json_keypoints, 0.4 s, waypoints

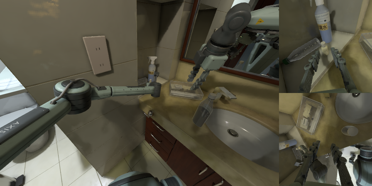R 460 -357 902, 32 -12 -94, -91 25 -34, 40. L 728 -257 752, 88 -24 -41, -26 -97 0, 40. Camera 153 -21 1118, 78 -20 -59, -25 -97 0
{"right": {"points": [421.3, -342.6, 1014.3, 487.3, -364.1, 911.9, 432.8, -349.0, 891.3]}, "left": {"points": [621.7, -228.9, 800.9, 719.8, -286.2, 752.0, 735.2, -228.2, 751.9]}}

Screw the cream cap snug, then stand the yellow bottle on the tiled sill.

{"right": {"points": [421.4, -342.5, 1014.3, 487.1, -364.0, 911.8, 432.6, -348.9, 891.3]}, "left": {"points": [559.9, -227.8, 836.9, 657.9, -284.9, 787.6, 673.3, -226.8, 787.5]}}
